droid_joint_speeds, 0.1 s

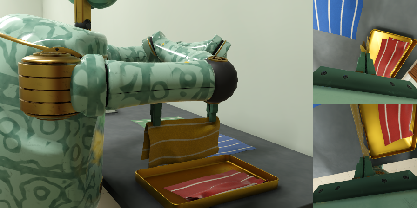R joints 103 -13 -80 103 -132 125 48, 303 124 161, 0 -1 -100, 41 -91 1, 2. L joints 109 46 -87 112 136 -118 -50, 483 201 156, -1 1 -100, 42 -91 -1, 2. Torso joints 218. Base. Camera 241 -807 400, 7 98 -20, 100 -6 3

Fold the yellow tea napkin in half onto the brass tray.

[-0.01, 0.03, -0.01, 0.02, 0.00, -0.01, -0.01, 0.97, -0.02, -0.03, 0.00, -0.03, -0.02, 0.01, -0.01, 0.97, 0.000, 0.000, 0.000, 0.00]
